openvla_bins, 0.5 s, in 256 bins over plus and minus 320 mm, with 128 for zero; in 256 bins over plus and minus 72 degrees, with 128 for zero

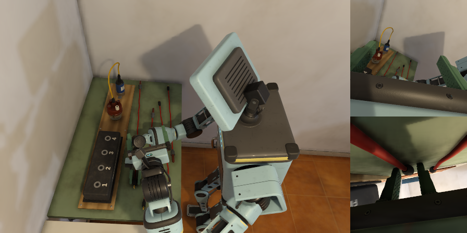R -208 337 1323, -7 99 -7, 100 7 6, 30. L -99 60 889, -20 -72 66, 97 -23 4, 110. Base. Camera 1266, 9 -63 -77

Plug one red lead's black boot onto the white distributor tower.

128 128 128 128 128 128 7 128 128 128 128 128 128 255 128 128 128
